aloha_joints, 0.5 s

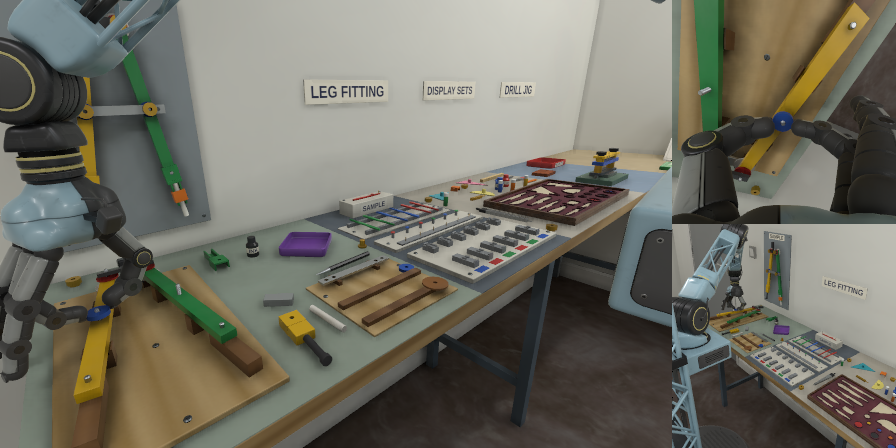R joints -24 54 27 83 -28 50 -47, 651 507 52, -1 1 -100, -28 96 1, 20, tips 0 -24 158, 30 95 176, 0 19 160, -30 95 176. Torso joints 489. Camera 140 532 297, 71 -63 -33, -67 -74 -4
[-0.412, 0.938, 0.473, 1.443, -0.486, 0.878, -0.821, 0.13, 0.000, -0.024, 0.158, 0.030, 0.095, 0.176, 0.000, 0.019, 0.160, -0.030, 0.095, 0.176, 0.489]

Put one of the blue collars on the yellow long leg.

[-0.414, 0.947, 0.469, 1.444, -0.490, 0.867, -0.819, 0.03, 0.000, -0.018, 0.156, 0.030, 0.095, 0.177, 0.000, 0.011, 0.157, -0.030, 0.094, 0.177, 0.489]
